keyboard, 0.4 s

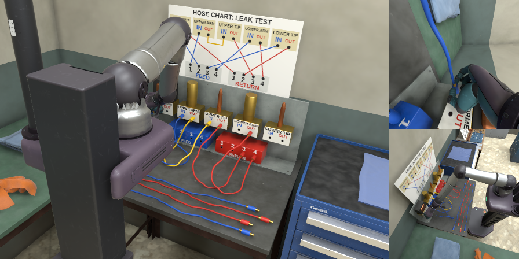R -149 684 1445, 23 72 65, -94 0 33, 2, tips 20 34 105, 19 58 107, 7 45 62, -10 43 56, -22 42 50. Base. Camera 802, 2 47 88, 100 -5 0

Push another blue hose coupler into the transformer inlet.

> d1 f1 w1 k2 q2 j1 x2 thumb 1 0 -1
